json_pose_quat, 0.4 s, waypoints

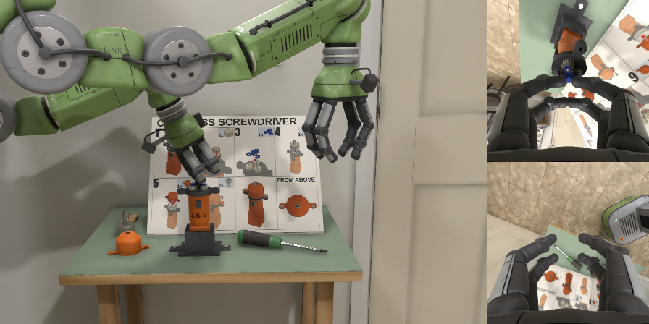R 530 -459 251, 0 0 -100, -88 48 0, 33, tips 18 -24 147, 18 24 147, -18 24 147, -18 -24 147. L 537 -155 161, 36 -23 -90, 53 85 0, 7, tips 18 12 129, 18 -11 129, -18 -6 130, -18 6 130. Base. Camera -253 -808 418, 80 56 -21, 57 -82 -1
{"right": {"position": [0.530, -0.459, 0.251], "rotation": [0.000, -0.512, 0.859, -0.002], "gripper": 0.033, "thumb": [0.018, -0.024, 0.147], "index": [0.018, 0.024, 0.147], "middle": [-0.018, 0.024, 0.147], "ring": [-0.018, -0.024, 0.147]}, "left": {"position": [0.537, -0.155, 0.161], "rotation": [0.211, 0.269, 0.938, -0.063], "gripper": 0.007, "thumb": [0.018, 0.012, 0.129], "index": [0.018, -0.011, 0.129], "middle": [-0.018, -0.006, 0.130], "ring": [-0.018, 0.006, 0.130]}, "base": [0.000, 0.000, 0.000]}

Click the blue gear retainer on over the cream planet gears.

{"right": {"position": [0.531, -0.459, 0.251], "rotation": [-0.002, -0.514, 0.858, 0.001]}, "left": {"position": [0.536, -0.153, 0.144], "rotation": [0.210, 0.272, 0.937, -0.063], "gripper": 0.000, "thumb": [0.018, 0.004, 0.126], "index": [0.018, 0.004, 0.123], "middle": [-0.018, 0.004, 0.124], "ring": [-0.018, -0.004, 0.124]}}
